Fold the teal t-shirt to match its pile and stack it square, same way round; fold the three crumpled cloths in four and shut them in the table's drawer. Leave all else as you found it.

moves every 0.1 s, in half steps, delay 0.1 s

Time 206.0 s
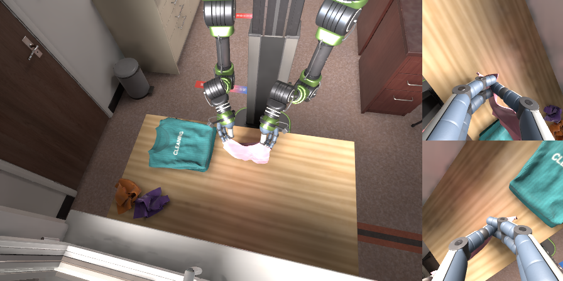C563 R490739372494594466439523576000t500500643i512498645m488504647e491750466 L536739362502593464428477435000t500505645i512497647m488499647e590750441

hold
hold
hold
hold
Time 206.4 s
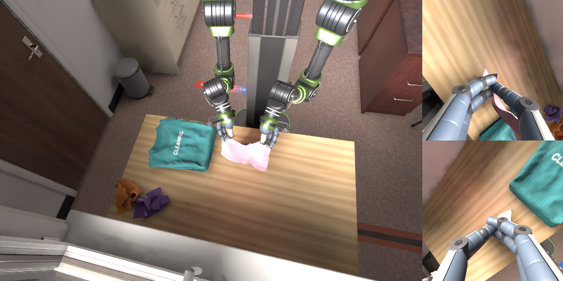C563 R490739372493594466439523576000t500500643i512498645m488504647e491750466 L536739363502593464428477435000t500505645i512497647m488499647e590750441

R500506506 L503506503
R498514513502502499500 L505514511503500501500
R496526522504502499500 L508526519
R494536527506502498500 L509534522505502503500
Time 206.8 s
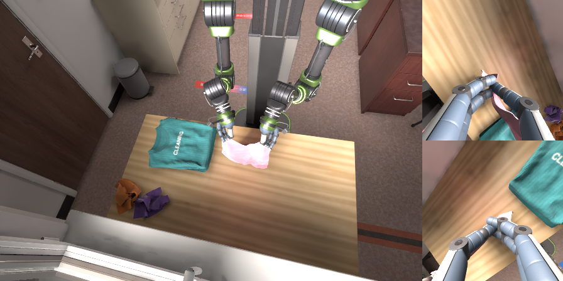C563 R490740373494594466439523576000t500500643i512498645m488504647e491751467 L536740363502594465428477435000t500505645i512497647m488499647e590750441

R493544523506502500500 L509544516505502503500
R491546513506502500500 L506546506507502502500
R491544492506502500500 L501546491509502501500
R490540476508502498500 L496540474508500500500
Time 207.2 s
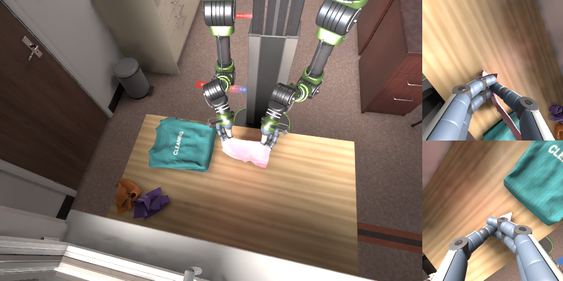C563 R488746376494595469440521578000t500500643i512498645m488504647e492751473 L537746366501595468428478434000t500505645i512497647m488499647e595751446

R491538463508502498500 L493538464506500500500
R492536461 L491536459506500498500
R492536461506500500500 L492534461506500498500
R492534461506500500500 L492534461506500498500
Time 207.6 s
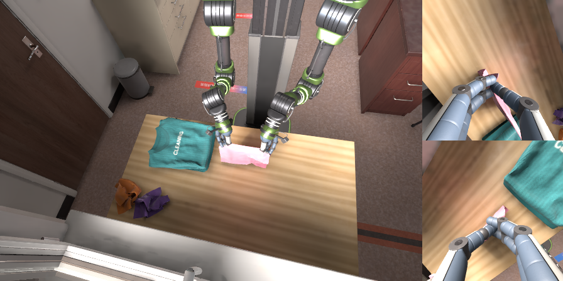C563 R487753371494596474441518579000t500500643i512498645m488504647e491751470 L536753360501596472428481434000t500505645i512497647m488499647e594750444

R492534461506500498500 L492532461506500500500
R491534459506500498500 L491534459506500500500
R491534459506500498500 L491534459506500500500
R491534459506500498500 L491534459506500498500
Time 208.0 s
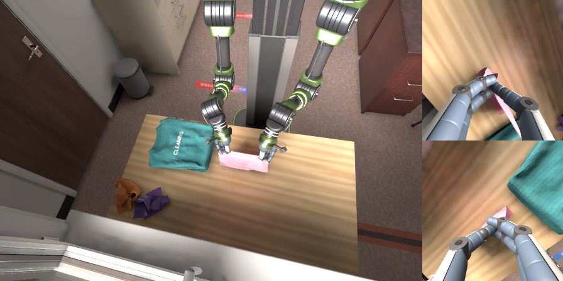C563 R485759364495597477441516580000t500500643i512498645m488504647e490750465 L535759354502597476427485433000t500505645i512497647m488499647e591750440

R492534461506500498500 L492534461506500498500
R492534461506500498500 L492534461506500498500
R492534461506500500500 L492534461506500498500
R491534459506500500500 L493534458506500500500
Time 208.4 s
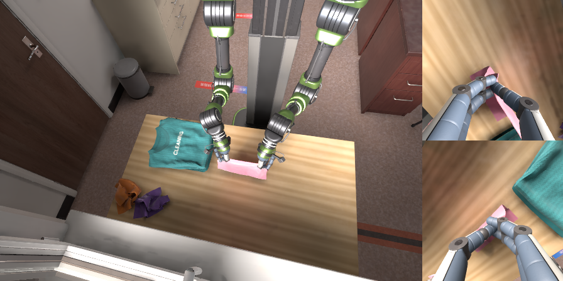C563 R484765357496598481442513580000t500500643i512498645m488504647e489749459 L533765347503598479427488432000t500505645i512497647m488499647e588749435

R491534459506500500500 L493534458506500500500
R491534459506500498500 L491534459506498500500
R492534461506500498500 L492534461506498498500
R492534461506500498500 L492534461506500498500
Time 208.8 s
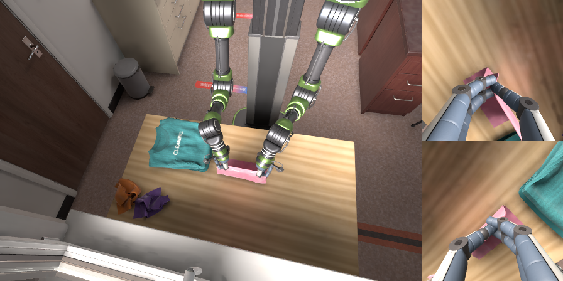C563 R482771350496599485442510581000t500500643i512498645m488504647e488748453 L532771339503599483427491432000t500505645i512497647m488499647e586747430

R492534461506500498500 L492534461506500498500
R491534459506500498500 L491534459506500498500
R491534459506500498500 L491534459506500498500
R492534461506500500500 L492534461506500500500
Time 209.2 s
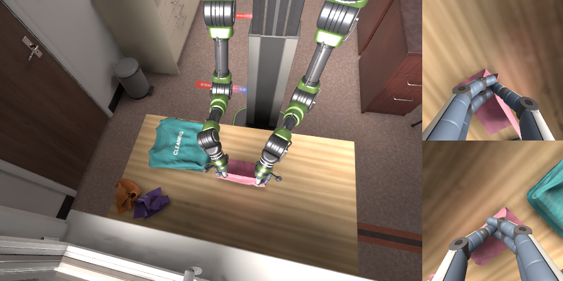C563 R481777343498599489442508581000t500500643i512498645m488504647e487746446 L530777333505599487428494431000t500505645i512497647m488499647e583745424

R492528467506500498500 L494528466506500500500
R494520475 L497522476
R498510486502500499500 L498512486502500499500
hold
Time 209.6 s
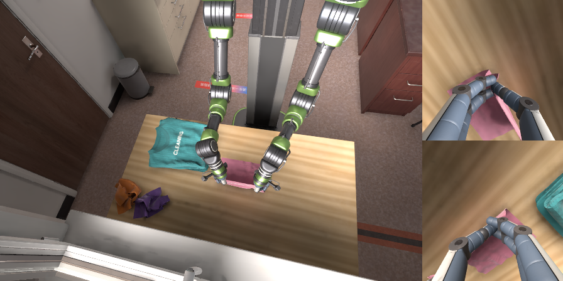C563 R479783337499600493442505581000t500500643i512498645m488504647e485744439 L529783326505599491428497431000t500505645i512498647m488499647e581743418

hold
hold
R501500502
R501500502
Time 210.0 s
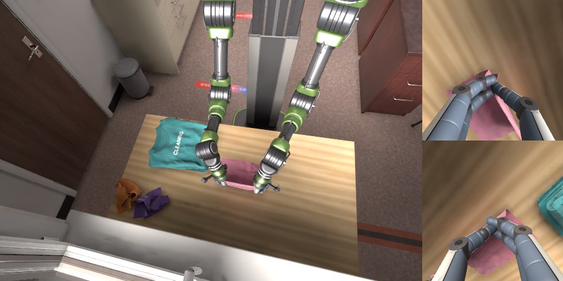C563 R479783336498600493442505581000t500500643i512498645m488504647e485743438 L529783326505599491428498431000t500505645i512498647m488499647e580742417

hold
hold
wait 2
R502496508 L503494510499500503500
R505492515 L503492518497500503500
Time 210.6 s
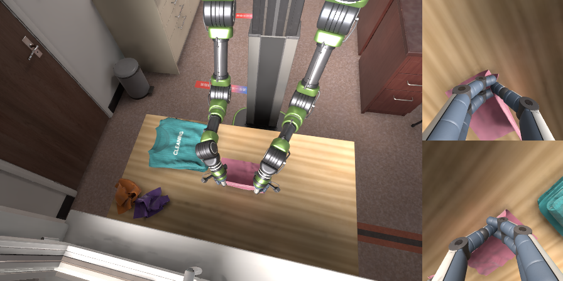C563 R479784336498600493442505581000t500500643i512498645m488504647e485743439 L529783325505599491428498431000t500505645i512497647m488499647e580742417

R506488527 L507486529495502506500
R509484535500502500500 L510484539492502509500
R509482541 L512482546490504509500
R509484543 L513486548490502509500
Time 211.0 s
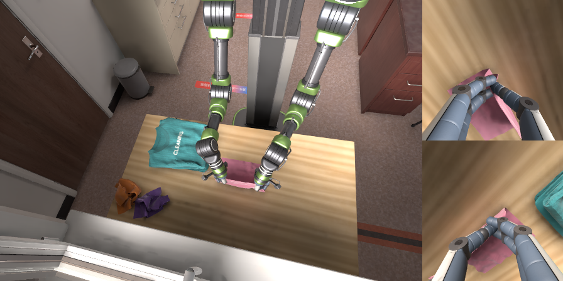C563 R480782339498600493442505581000t500500643i512498645m488504647e486744441 L529782329502599489427494432000t500505645i512497647m488499647e583744422

R509492543 L511494549490504509500
R509502543 L511504549488502508500
R509514541502502499500 L510514547487504506500
R509520541 L512520546484502503500
